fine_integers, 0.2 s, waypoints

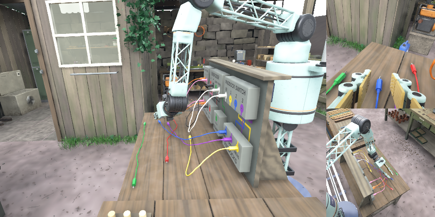R 803 2 64, 26 -83 -50, -95 -30 0, 44. Camera 757 1141 494, 2 -95 -32, -100 -1 -4
80268,202,6438,18584,-13625,10746,4358

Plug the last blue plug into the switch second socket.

80820,-1717,3333,18589,-13626,10717,2233
